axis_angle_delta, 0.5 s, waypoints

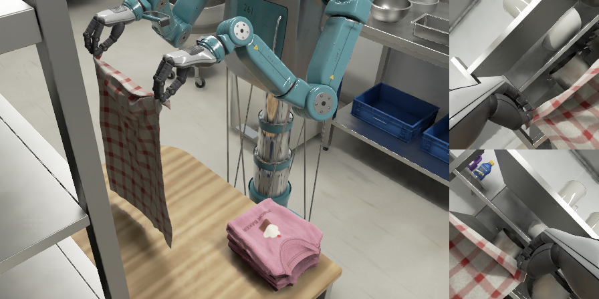R 562 -144 1302, 59 0 -81, 81 1 59, 0, tips 15 47 122, 20 54 124, 4 55 124. L 561 147 1302, 59 0 -81, -81 0 -59, 0, tips 16 -42 123, 22 -57 125, 4 -56 124. Base. Camera 1049 893 1848, -52 -58 -62, -74 67 0

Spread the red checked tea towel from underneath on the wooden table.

right position: 0.0 0.0 0.0; thumb: 0.3 1.7 -0.8; index: 0.0 -1.4 -0.6; middle: 0.1 -0.7 -0.3
left position: 0.0 0.0 0.0; thumb: 0.2 -2.1 -1.0; index: -0.3 1.5 -0.6; middle: 0.1 0.7 -0.4
base: 0.0 0.0 0.0
